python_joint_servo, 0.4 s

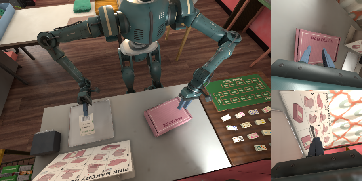R joints 55 89 -112 111 -74 -61 63, 424 -455 140, 100 -4 -1, 1 1 100, 0. L joints 79 39 -87 100 72 -61 71, 531 87 154, 33 -33 -88, 7 -93 37, 35. Torso joints 368. Base. Camera 729 -234 831, -48 12 -87, 26 97 -1
right.servo_j([0.953, 1.560, -1.960, 1.942, -1.286, -1.064, 1.097])
right.gripper.move(0.000)
left.servo_j([1.370, 0.680, -1.513, 1.745, 1.255, -1.064, 1.239])
left.gripper.move(0.035)
torso.move(0.368)
base.move(0.000, 0.000, 0.000)

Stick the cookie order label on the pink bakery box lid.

right.servo_j([1.050, 1.263, -2.042, 2.113, -1.007, -1.263, 0.700])
left.servo_j([1.414, 0.608, -1.533, 1.691, 1.214, -1.144, 1.292])
